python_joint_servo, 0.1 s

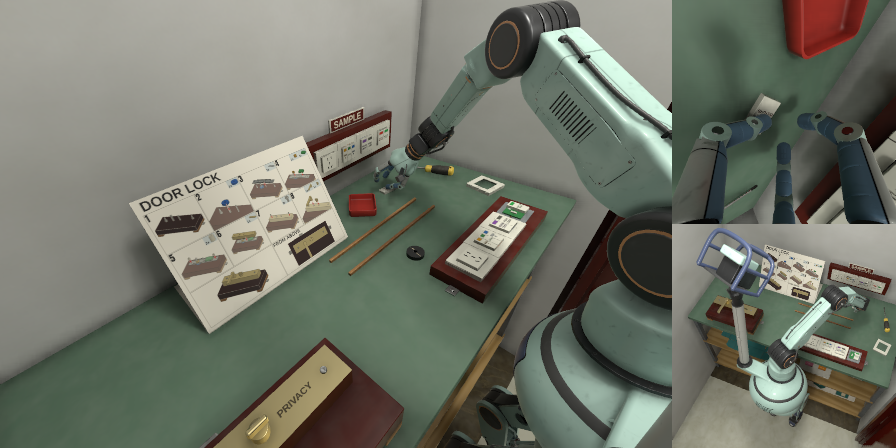R joints 24 48 84 72 26 -92, 660 -199 37, 60 15 -78, 79 4 61, 35, tips 0 -25 146, 23 13 147, -23 13 146. Torso joints 288. Base. Camera 27 482 547, 65 -47 -60, -63 -78 -6
arm.servo_j([0.420, 0.841, 1.473, 1.263, 0.461, -1.602])
arm.gripper.move(0.035)
arm.move_thumb(0.000, -0.025, 0.146)
arm.move_index(0.023, 0.013, 0.147)
arm.move_middle(-0.023, 0.013, 0.146)
torso.move(0.288)
base.move(0.000, 0.000, 0.000)

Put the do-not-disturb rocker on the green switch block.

arm.servo_j([0.420, 0.839, 1.469, 1.245, 0.466, -1.581])
arm.gripper.move(0.070)
arm.move_thumb(0.000, -0.050, 0.147)
arm.move_index(0.035, 0.021, 0.147)
arm.move_middle(-0.035, 0.020, 0.147)
